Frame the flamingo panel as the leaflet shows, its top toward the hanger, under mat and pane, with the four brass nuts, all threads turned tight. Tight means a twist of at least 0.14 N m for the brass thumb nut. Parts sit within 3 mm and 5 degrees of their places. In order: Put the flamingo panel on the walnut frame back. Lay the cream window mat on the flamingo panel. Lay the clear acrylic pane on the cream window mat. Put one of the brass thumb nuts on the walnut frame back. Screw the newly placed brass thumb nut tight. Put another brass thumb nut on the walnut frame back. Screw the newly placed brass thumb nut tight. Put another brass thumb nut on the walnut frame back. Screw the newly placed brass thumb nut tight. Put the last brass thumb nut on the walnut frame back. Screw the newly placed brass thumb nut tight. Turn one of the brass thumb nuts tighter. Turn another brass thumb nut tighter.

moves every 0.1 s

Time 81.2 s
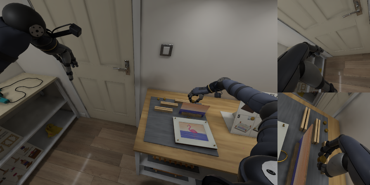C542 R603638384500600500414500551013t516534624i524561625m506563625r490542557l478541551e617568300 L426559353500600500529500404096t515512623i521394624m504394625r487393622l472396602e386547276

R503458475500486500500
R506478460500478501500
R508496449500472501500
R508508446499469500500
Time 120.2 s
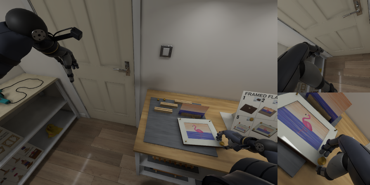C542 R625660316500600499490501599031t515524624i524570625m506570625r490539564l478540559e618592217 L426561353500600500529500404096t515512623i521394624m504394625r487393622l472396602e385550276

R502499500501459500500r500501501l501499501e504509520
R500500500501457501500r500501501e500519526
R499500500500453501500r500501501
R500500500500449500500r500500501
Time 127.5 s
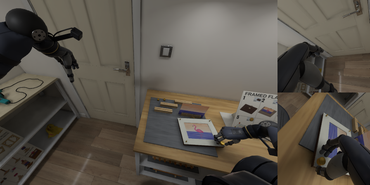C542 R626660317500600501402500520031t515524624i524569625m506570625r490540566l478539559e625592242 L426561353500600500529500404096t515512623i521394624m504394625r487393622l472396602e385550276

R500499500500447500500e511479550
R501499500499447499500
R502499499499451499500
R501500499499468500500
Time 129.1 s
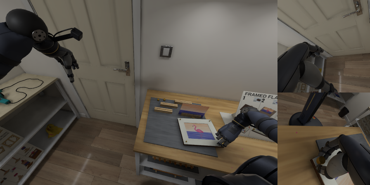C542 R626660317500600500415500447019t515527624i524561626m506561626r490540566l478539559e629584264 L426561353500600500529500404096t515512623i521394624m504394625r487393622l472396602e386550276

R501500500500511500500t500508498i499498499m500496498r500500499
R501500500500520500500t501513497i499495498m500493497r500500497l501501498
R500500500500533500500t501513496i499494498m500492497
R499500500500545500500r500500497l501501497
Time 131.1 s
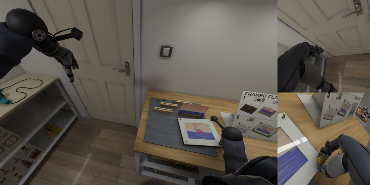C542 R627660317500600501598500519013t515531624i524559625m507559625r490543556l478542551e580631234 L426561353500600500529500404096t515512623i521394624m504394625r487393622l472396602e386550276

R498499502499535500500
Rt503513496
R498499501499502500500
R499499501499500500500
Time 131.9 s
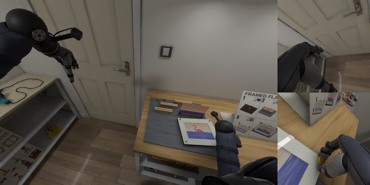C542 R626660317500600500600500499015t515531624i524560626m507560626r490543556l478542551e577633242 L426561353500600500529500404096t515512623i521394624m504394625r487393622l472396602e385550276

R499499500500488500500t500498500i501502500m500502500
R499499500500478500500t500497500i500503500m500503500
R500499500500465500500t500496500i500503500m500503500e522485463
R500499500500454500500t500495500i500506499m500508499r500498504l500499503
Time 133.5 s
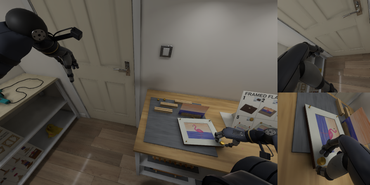C542 R626660317500600501418500557031t515524624i523570625m507570626r490541566l479539559e622595231 L426561353500600500529500404096t515512623i521394624m504394625r487393622l472396602e385550276

R500500500499448500500
R501500500499448500500
R501499500499448500500e511480550
R501499500500448500500
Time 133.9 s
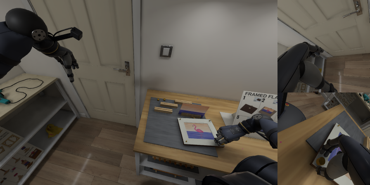C542 R626660317500600501402500482031t515524624i523570625m507570626r490541566l479539559e628588252 L426561353500600500529500404096t515512623i521394624m504394625r487393622l472396602e385550276

R501499499500449500500e504481542
R501499499499465500500
hold
R500500499500498500500
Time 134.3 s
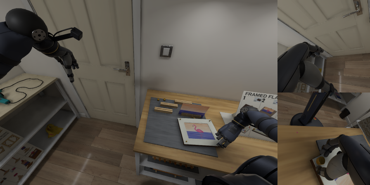C542 R626660317500600500417500445031t515524624i523570625m507570626r490541566l479539559e629583264 L426561353500600500529500404096t515512623i521394624m504394625r487393622l472396602e386550276

hold
Rt500502500i500499500m500497499
Rt500504500i500496500m500494499
R500500501t500504500m500495500
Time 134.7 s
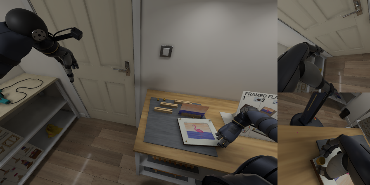C542 R626660317500600500417500445025t515527624i523567625m507566625r490541566l479539559e629583264 L426561353500600500529500404096t515512623i521394624m504394625r487393622l472396602e386550276

R500501501500501500500t500504500i500496500m500496500
R501501500t500504500i500496500m500496500
Ri500496500m500495500
R501500500500501500500t500499500i500496500m500496500
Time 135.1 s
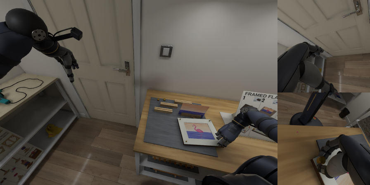C542 R626660317499600500416500445017t515530624i524563625m507561625r490541566l479539559e629584264 L426561353500600500529500404096t515512623i521394624m504394625r487393622l472396602e385550276

R500500500500502499500i500496500m500501500
R500500500500504499500t500502500i500500499m500499500
R501500500500510500500t501508498i499498499m500496498r500500499l500500499
R501500500500519500500t501509498i499498499m499495498r500500497l500500497
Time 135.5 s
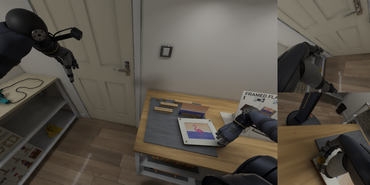C542 R627660317500600500410500456016t515531624i523562625m507561625r490541565l479539559e629584262 L426561353500600500529500404096t515512623i521394624m504394625r487393622l472396602e386550276

R500500500500531500500t501509498i499496499m499495498
R499500500500542500500i500495499r500500497l501500497
R499500500501548500500m500495498r500500497e496512457
R499499499501549500500t501510497i499495499m500495498l501501498
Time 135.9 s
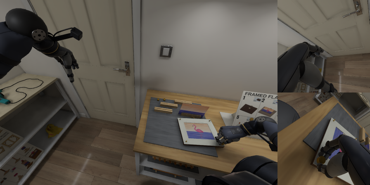C542 R626660317500600500401500517014t515531624i524561625m506560625r490541561l479540555e628588249 L426561353500600500529500404096t515512623i521394624m504394625r487393622l472396602e385550276

R500499499500549500500t501512496m500495498r500501497l500500498
R500500500500549500500t502513496i499495498m500494498l500500498
R499500500500549500500i499494498r500501497l500500498
R499499500500549500500l500501498e479515458
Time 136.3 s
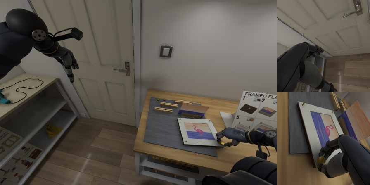C542 R627660317500600499438501579014t514532624i524561625m506560625r490542558l479540553e622593230 L426561353500600500529500404096t515512623i521394624m504394625r487393622l472396602e385550276

R499499500501549500500r500501498e475519464
R499500500501548499500e469526471
R498500500500547499500e466530480
R498499500500547500500r500501499l500501499
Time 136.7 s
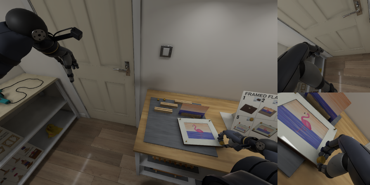C542 R626660317500600500505500600014t514532624i524561625m506560625r490542557l478541552e610604217 L426561353500600500529500404096t515512623i521394624m504394625r487393622l472396602e386550276

R499500501500547500500e456542501
R499500501500549500500
R499499501500550500500e456541523
R499499501499549500500
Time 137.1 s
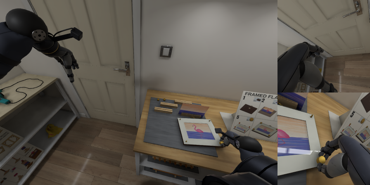C542 R627660317500600501570500571014t514532624i524561625m506560625r490543556l478542551e591621220 L426561353500600500529500404096t515512623i521394624m504394625r487393622l472396602e386550276

R499499501499537500500
R498499501499517500500
hold
hold
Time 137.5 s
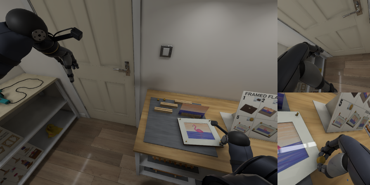C542 R626660317500600500585500552014t514532624i523561625m506560625r490543556l478542551e582628228 L426561353500600500529500404096t515512623i521394624m504394625r487393622l472396602e385550276

hold
R499499501500500500500
Rt502509498i499495499m500496498
Rt501503500i500499500m500499500
Rt500499500i500501500m500501500
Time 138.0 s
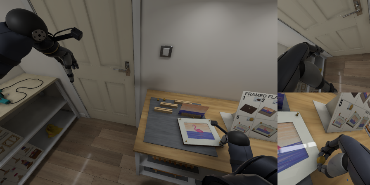C542 R626660317500600500585500552015t514531624i524562625m506561626r490543556l478542551e583628228 L426561353500600500529500404096t515512623i521394624m504394625r487393622l472396602e385550276

Rt500498500i500502500m500502500
Rt500497500i500503500m500503500
Rt500496500i500505500m500505500
Rt501495500i500505500m500508499r500499502l500499501
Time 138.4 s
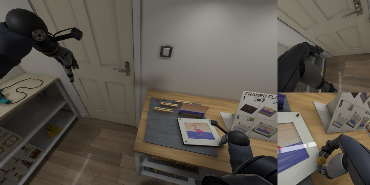C542 R626660317500600500585500552024t514527624i524566625m506565626r490543556l478542551e583628228 L426561353500600500529500404096t515512623i521394624m504394625r487393622l472396602e386550276

Rt501497500i500504500m500506499r500498506l501498505
Rm500503500r500499504l500498504
Rr500497504l501498504
R500498500r500498504l501499504
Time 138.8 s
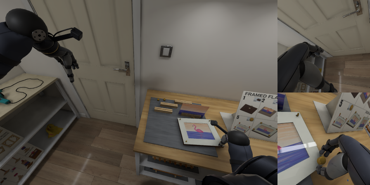C542 R626660317500600500585500552030t515525624i524569625m506570625r490540562l479539556e583628228 L426561353500600500529500404096t515512623i521394624m504394625r487393622l472396602e385550276

R500492500
R500484501l500501503
R496476506500498500500r500501501l500500501
R490471514500495500500r500501501l500500501
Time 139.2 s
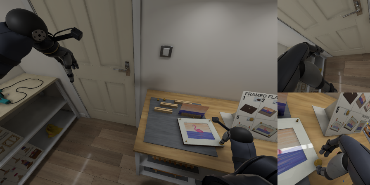C542 R625652319500600500584500554030t515525624i524569625m506570625r490540565l479539559e585628230 L426561353500600500529500404096t515512623i521394624m504394625r487393622l472396602e385550276

R482466525500491500500r500501501
R476464533499488500500e522496533
R473464538499487500500e523494540
R472467541500486500500e519493544
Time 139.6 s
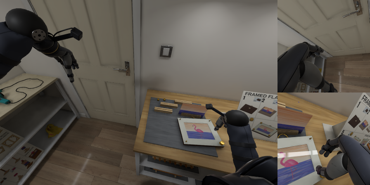C542 R614637334501600500573500568030t515525624i524569625m506570625r490540566l479539560e593626243 L426561353500600500529500404096t515512623i521394624m504394625r487393622l472396602e385550276

R470473543500485500500e514492545
R468479545500485501500e510491546
R467485547500484501500
R467490548500483500500
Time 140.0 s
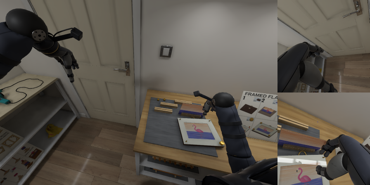C542 R601629353500600499555501583030t515525624i524569625m506570625r490540566l479539560e598623263 L426561353500600500529500404096t515512623i521394624m504394625r487393622l472396602e386550276

R466494548501483500500
R465498549501483501500
R465501549501483501500
R465504549501483501500
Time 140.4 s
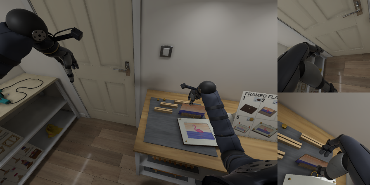C542 R586628374501600499533501595030t515525624i524569625m506570625r490540566l479539560e595618281 L426561353500600500529500404096t515512623i521394624m504394625r487393622l472396602e385550276

R465508548501483501500
R465513548501484501500
R467519547501484500500
R468525545501484500500
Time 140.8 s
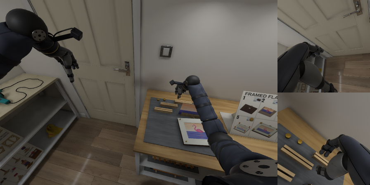C542 R572634395501600498509501600030t515525624i524569625m506570625r490540566l479539560e587614296 L426561353500600500529500404096t515512623i521394624m504394625r487393622l472396602e386550276

R469532541502485501500
R471536538502487501500
R474536534501488501500
R478533528501490500500
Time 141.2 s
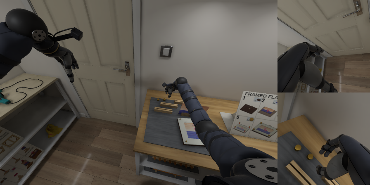C542 R561648411500600499489501599030t515525624i524569625m506570625r490540566l479539560e576609308 L426561353500600500529500404096t515512623i521394624m504394625r487393622l472396602e385550276

R486526518502494500500
R492518509502497500500
R496510503
hold
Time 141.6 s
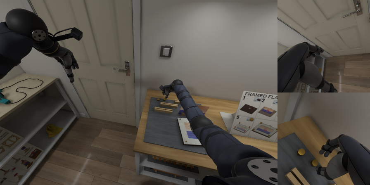C542 R558655415501600500485500599030t515525624i524569625m506570625r490540566l479539560e571606312 L426561353500600500529500404096t515512623i521394624m504394625r487393622l472396602e385550276

hold
hold
R500507500
R500515500
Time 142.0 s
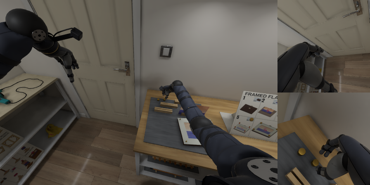C542 R558657415501600500485500599030t515525624i524569625m506570625r490540566l479539560e571607312 L426561353500600500529500404096t515512623i521394624m504394625r487393622l472396602e386550276

R500519499
R500518499
R500516499
R500512500
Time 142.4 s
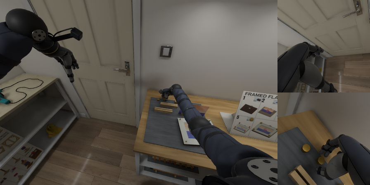C542 R558664414500600500485500599030t515525624i524569625m506570625r490540566l479539560e569607312 L426561353500600500529500404096t515512623i521394624m504394625r487393622l472396602e385550276

R500506500500500500500
R500502500
hold
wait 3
R501499500
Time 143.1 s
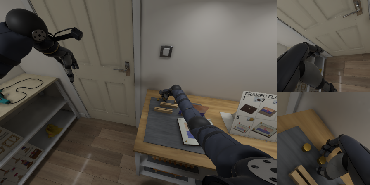C542 R558666414500600500485500599030t515525624i524569625m506570625r490540566l479539560e568607312 L426561353500600500529500404096t515512623i521394624m504394625r487393622l472396602e386550276

R501499499
hold
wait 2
Rt500505500i500495500m500495500
hold
